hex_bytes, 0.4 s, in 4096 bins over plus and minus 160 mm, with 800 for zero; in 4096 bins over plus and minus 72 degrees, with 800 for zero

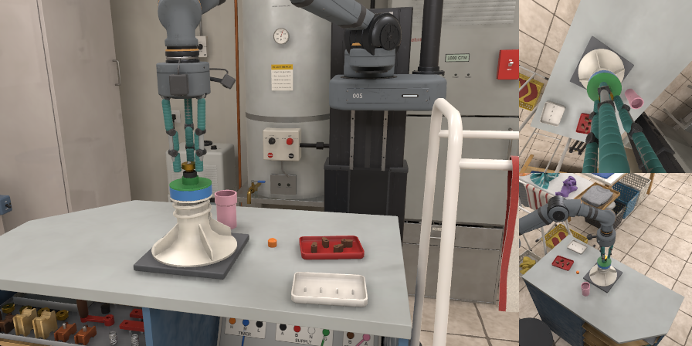R -148 232 894, -1 100 0, -87 -1 49, 35. Camera 436, -1 28 96, 100 2 0

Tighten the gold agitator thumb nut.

8038018038078002B5BAC
